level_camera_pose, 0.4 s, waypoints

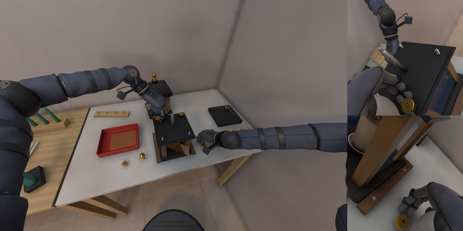R 164 575 347, 1 100 4, -46 -3 89, 34, tips 15 22 125, 24 71 125, 6 71 125, -10 40 66, -21 39 59. L -77 411 400, 0 100 1, -95 -1 30, 19, tips 14 -30 124, 24 -64 125, 6 -63 125, -10 -41 57, -21 -41 52. Base. Head 0 45. Camera 590, 0 70 71, 100 0 0
R541644337501600504454497589034t500500500i500500500m500500500r500500500l500500500 L481603350500600501405499530019t500500500i500500500m500500500r500500500l500500500 B500500500 E500500

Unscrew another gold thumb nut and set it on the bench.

R541644337501600504454497589035t501499500i500501500m500499500 L481603350500600500408500460004t504490498i499503499m500504498r500499501l500500501
